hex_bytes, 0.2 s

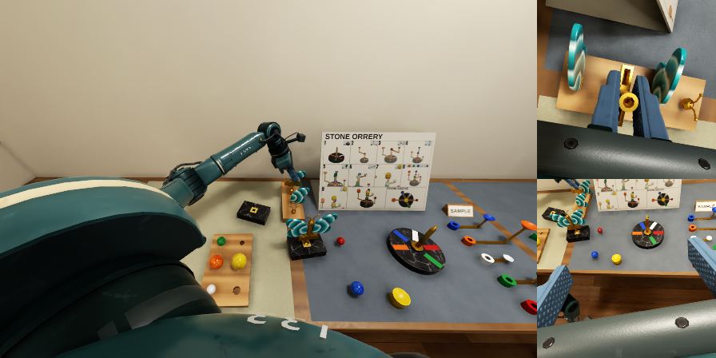R 472 43 -124, -14 51 85, 98 -6 20, 110. L 103 428 544, 48 87 -2, -3 -1 -100, 13. Base. Head 39 39. Camera 546, 0 63 78, 100 0 0

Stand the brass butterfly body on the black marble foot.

8008008008008008000008208B263D7DC80C849FFE800800800800800
